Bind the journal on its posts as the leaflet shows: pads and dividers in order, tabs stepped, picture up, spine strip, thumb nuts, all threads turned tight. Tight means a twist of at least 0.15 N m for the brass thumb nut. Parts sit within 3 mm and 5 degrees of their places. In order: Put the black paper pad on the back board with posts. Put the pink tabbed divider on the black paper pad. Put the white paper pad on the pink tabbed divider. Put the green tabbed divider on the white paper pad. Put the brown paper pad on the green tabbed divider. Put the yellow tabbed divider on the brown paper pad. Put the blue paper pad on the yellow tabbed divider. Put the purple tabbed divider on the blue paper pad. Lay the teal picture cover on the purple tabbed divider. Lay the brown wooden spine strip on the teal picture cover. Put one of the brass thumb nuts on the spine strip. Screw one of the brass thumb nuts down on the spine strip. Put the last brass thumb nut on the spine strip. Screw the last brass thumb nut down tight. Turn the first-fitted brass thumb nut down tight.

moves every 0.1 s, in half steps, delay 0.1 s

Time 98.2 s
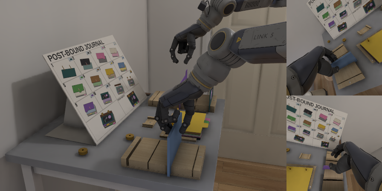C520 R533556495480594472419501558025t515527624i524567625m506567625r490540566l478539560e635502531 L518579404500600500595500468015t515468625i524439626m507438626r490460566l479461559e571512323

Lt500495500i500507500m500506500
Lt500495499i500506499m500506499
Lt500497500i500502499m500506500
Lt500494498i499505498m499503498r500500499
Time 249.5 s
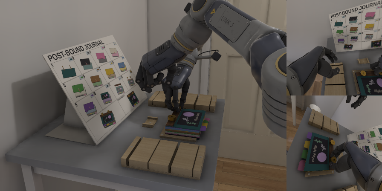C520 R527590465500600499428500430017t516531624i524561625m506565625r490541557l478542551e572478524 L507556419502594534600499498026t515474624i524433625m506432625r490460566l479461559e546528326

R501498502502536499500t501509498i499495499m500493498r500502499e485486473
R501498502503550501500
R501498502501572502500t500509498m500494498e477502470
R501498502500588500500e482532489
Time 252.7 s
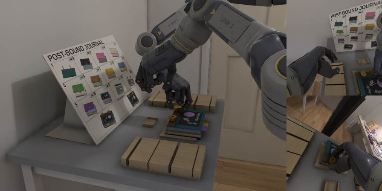C520 R527590465499600499591500459025t515524625i523564626m506565625r490541566l479539559e558500508 L507556419502594534600499498026t515474624i524433625m506432625r490460566l479461559e547529326

R503498508502426499500i500496500m500495500
R502496506504476499500i500499499m500495500
R500498506502534499500i500500499m500495500
R502498506503582501500t500503500i500496499m500499500
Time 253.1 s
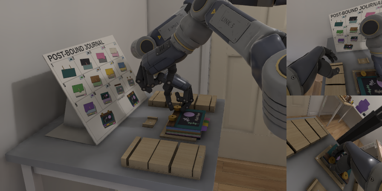C520 R527590465500600500600500496021t515525625i524562626m506560626r490541566l479539559e554501497 L507556419502594534600499498026t515474624i524433625m506432625r490460566l479461559e547529326

R502498506503604501500t501508498i500494499m500498498
R502498506500612500500t501513497i499492498m500495497r500500497l500501498
R501498504498616501500t502515496i499492498m500491496l501500497e552486594
R501498504501616502500i499494498m499488495r500500497l501501497
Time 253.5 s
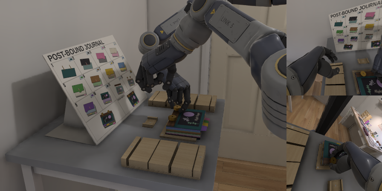C520 R527590465500600500568500426019t513527624i524558625m507563626r490541564l479539558e561501513 L507556419502594534600499498026t515474624i524433625m506432625r490460566l479461559e547529326

R501498502501616502500t505514497i499497499m499488495r499500497l501501498
R496498501501616502500t502513496i499497499m498488495l500500498
R491500505501616502500t500511497i499497499m498487495r500500497l500500498
R492502507501612502500l500500498
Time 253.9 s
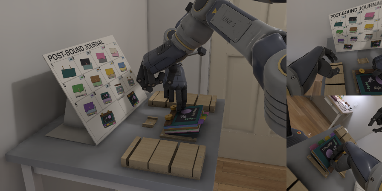C520 R528589465501600500488500401002t517539621i522552623m507561626r490541561l479540555e573494529 L507556419501594534600499498026t515474624i524433625m506432625r490460566l479461559e547529326

R493504511501590504500r500501497l500501498
R492504513501560504500l500501498
R492504513503542503500m499495499
R496506512503538501500t501504499i501500501m499493498r500501499l500501499
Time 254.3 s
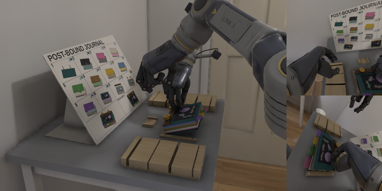C520 R528589464501600499436500423000t515539621i522550622m507557624r490542558l478541552e574480527 L507556419502594534600499498026t515474624i524433625m506432625r490460566l479461559e546529326

R496506512503538501500r500501499
R496506514503538501500e485486473
R497506516503548501500i500500501e488498483
R495506516503570501500t502505499i500499501m499494498e478504472
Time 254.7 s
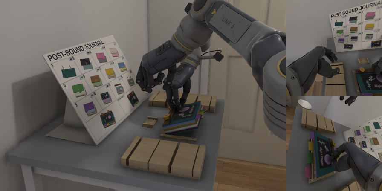C520 R527589463501600498417500444000t514540621i522549623m507555625r490542557l478542551e570474519 L507556419502594534600499498026t515474624i524433625m506432625r490460566l479461559e546529326

R494506519503590501500i500499500m499493497e477526480
R496508518504604501500t503506499i500498500m498493497e480564504
R500510519506610498500m499495498r500501499
R502510518503614497500i499497499m499496499e467586477
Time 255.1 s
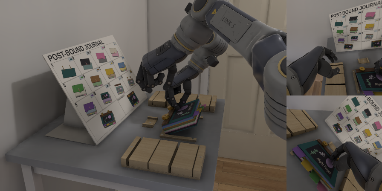C520 R526588463499600499400499509000t513543621i523549624m506550623r490542557l478542551e566480516 L507556419502594534600499498026t515474624i524433625m506432625r490460566l479461559e546529326

R504512513501612497500t502505499i499496499
R506512506501576497500t502507498m499498500
R506510500502530499500
Rt503508498i499498499m500496498
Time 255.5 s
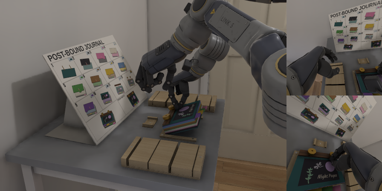C520 R527589465500600500427500568000t513541622i522546623m506550624r490543556l478542551e560494511 L507556419502594534600499498026t515474624i524433625m506432625r490460566l479461559e546529326

R501506504
R499506504499500498500t502499500i501503501m501500500r499501498l500501498
Rt501497501r500500501l501500500
Ri501503501r500499503l501499502
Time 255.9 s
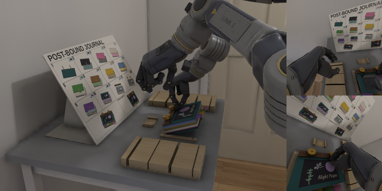C520 R527589465500600500428500569000t514541622i523546623m506550624r490544555l478542550e559495510 L507556419502594534600499498026t515474624i524433625m506432625r490460566l479461559e547529326

R501500502500500500500i501504502r500498504l501498503
Rl500499503
Rt501498500i501504501r500499502
hold
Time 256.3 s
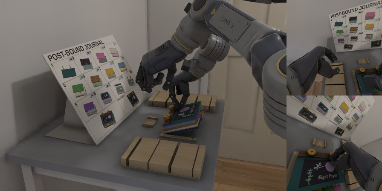C520 R527589465500600500428500569000t514540623i523547624m507550624r490542559l478540554e560495510 L507556419502594534600499498026t515474624i524433625m506432625r490460566l479461559e547529326

Ri502504501
hold
R501498502t501498501i502505502m500501500r500500501l501499501
R500492500t500496502i503510503m500505501r500500502l501499502
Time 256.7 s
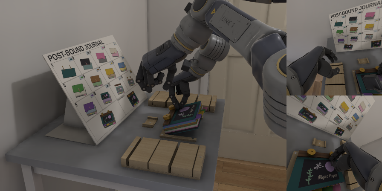C520 R527589465500600500428500569000t514539622i523546623m507550624r490541560l478540554e560495510 L507556419502594534600499498026t515474624i524433625m506432625r490460566l479461559e547529326

R498484501t500494502i502513503m500509501r500499505l501498503
R499476503t500495501i502513502m500509501r500499505l500499503
R499470504i501513501r500499503
R501472502t501499500i501512501r500500501l500500501
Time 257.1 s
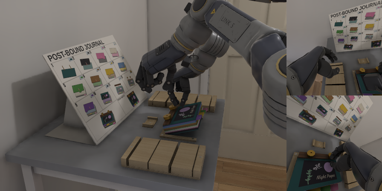C520 R527585465500600500428500569011t514533624i525557625m507559625r490540565l479538558e560493511 L507556419502594534600499498026t515474624i524433625m506432625r490460566l479461559e547529326

R503480501i499503500l500500501
Ri499499500
R502496499t501501500i499497500
hold
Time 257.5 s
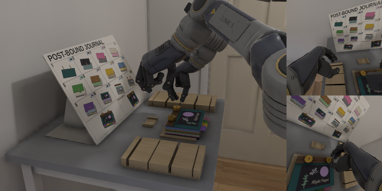C520 R527581465500600500428500569014t515532624i524562625m507561626r490540566l478539559e561491512 L507556419502594534600499498026t515474624i524433625m506432625r490460566l479461559e547529326

hold
Ri500499500
hold
R500500500
Re499496496
hold
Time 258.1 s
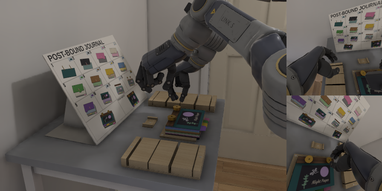C520 R527581465500600500428500569013t515533624i524560625m507561626r490540566l478539559e561491512 L507556419502594534600499498026t515474624i524433625m506432625r490460566l479461559e547529326

R503500501
hold
R503500501500498500500t500495500i500506500m500505500
R501500502500486500500t500486500i500514500m500514500
R501500502500470500500i500513500m500513500
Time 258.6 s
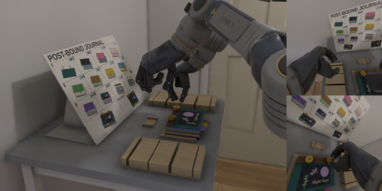C520 R527582465500600500427500568015t515532624i524562625m507562625r490540566l478539559e561490512 L507556419502594534600499498026t515474624i524433625m506432625r490460566l479461559e547529326

R501500502500452500500t500491500e520478527
R501502502500442500500
R503500501498436501500i500501500e532472538
R503500501498434501500
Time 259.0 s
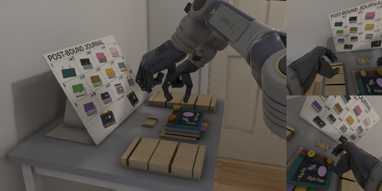C520 R526582465500600501409500541041t515519624i524575625m507575626r490540566l478539559e565486517 L507556419502594534600499498026t515474624i524433625m506432625r490460566l479461559e547529326

R503500501500434500500e541486547
R503502501500434500500
R501500502498434501500
R501498502498434501500
